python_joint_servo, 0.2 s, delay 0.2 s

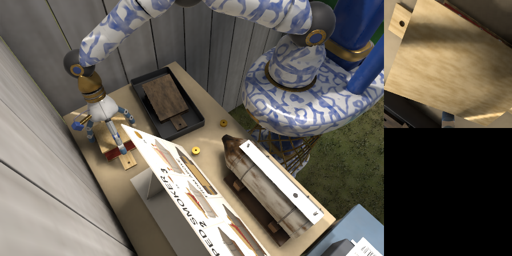R joints 34 65 22 62 -4 61 70, 616 -156 44, 1 31 -95, -1 -95 -31, 142, tips 0 -81 147, 70 40 146, -69 40 147. Torso joints 544. Base. Camera 627 330 719, -29 -47 -83, -85 53 -1
arm.servo_j([0.592, 1.143, 0.387, 1.082, -0.067, 1.069, 1.215])
arm.gripper.move(0.142)
arm.move_thumb(0.000, -0.081, 0.147)
arm.move_index(0.070, 0.040, 0.146)
arm.move_middle(-0.069, 0.040, 0.147)
torso.move(0.544)
base.move(0.000, 0.000, 0.000)

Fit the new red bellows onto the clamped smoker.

arm.gripper.move(0.116)
arm.move_thumb(0.000, -0.066, 0.147)
arm.move_index(0.057, 0.032, 0.147)
arm.move_middle(-0.055, 0.032, 0.147)
